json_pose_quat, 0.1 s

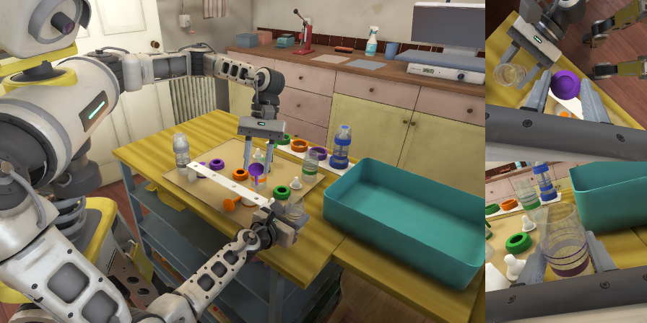R 510 102 54, 72 67 -19, 69 -73 0, 50. L 403 120 199, -18 -41 -89, -95 30 6, 39. Base. Camera 337 -503 603, 4 85 -53, 100 -6 -2
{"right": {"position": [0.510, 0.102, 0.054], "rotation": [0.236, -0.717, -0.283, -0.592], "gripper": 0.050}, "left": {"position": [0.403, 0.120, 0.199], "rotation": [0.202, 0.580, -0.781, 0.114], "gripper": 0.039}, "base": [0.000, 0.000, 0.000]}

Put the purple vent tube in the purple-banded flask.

{"right": {"position": [0.510, 0.102, 0.053], "gripper": 0.040}, "left": {"position": [0.445, 0.112, 0.207], "rotation": [0.256, 0.573, -0.759, 0.172], "gripper": 0.036}}
